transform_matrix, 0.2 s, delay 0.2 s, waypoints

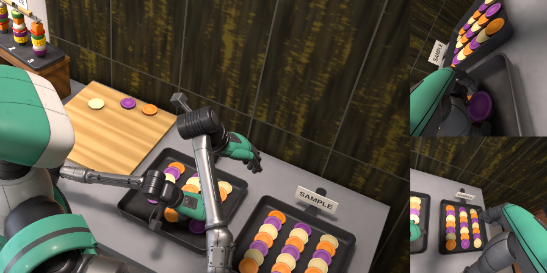R 436 -156 396, 0 0 -100, 100 0 0, 96, tips 15 -12 123, 21 106 124, 4 106 125, -13 107 122, -28 104 102. L 481 -30 19, 25 9 -96, -76 63 -13, 37, tips 15 -11 118, 15 -83 119, 6 -44 67, -10 -42 59, -22 -41 53. Base. Camera -120 -788 1278, 44 58 -68, 85 -52 10
right matrix: 0.000 1.000 -0.001 0.436 1.000 0.000 0.001 -0.156 0.001 -0.001 -1.000 0.396; gripper: 0.096; thumb: 0.015 -0.012 0.123; index: 0.021 0.106 0.124; middle: 0.004 0.106 0.125; ring: -0.013 0.107 0.122; little: -0.028 0.104 0.102
left matrix: -0.597 -0.764 0.246 0.481 -0.770 0.631 0.095 -0.030 -0.227 -0.133 -0.965 0.019; gripper: 0.037; thumb: 0.015 -0.011 0.118; index: 0.015 -0.083 0.119; middle: 0.006 -0.044 0.067; ring: -0.010 -0.042 0.059; little: -0.022 -0.041 0.053
base: 0.000 0.000 0.000

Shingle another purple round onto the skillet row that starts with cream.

right matrix: 0.001 1.000 0.000 0.436 1.000 -0.001 0.000 -0.155 0.000 0.000 -1.000 0.396
left matrix: -0.598 -0.764 0.242 0.477 -0.770 0.631 0.091 -0.024 -0.222 -0.132 -0.966 0.038; gripper: 0.041; thumb: 0.015 -0.008 0.118; index: 0.015 -0.084 0.119; middle: 0.006 -0.043 0.071; ring: -0.010 -0.042 0.061; little: -0.022 -0.040 0.055
base: 0.000 0.000 -0.001
